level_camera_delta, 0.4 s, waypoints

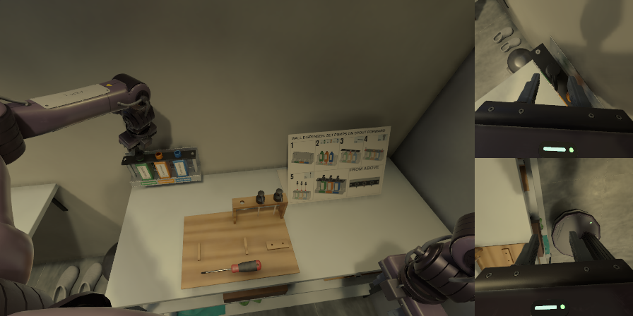R 341 580 103, 5 100 1, 11 0 -99, 50. L -356 544 555, -38 88 27, 57 0 82, 46. Base. Head 16 47. Camera 811, 0 73 68, 100 0 0

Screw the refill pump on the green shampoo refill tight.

R499500499 L482543512500477500481 B500500500
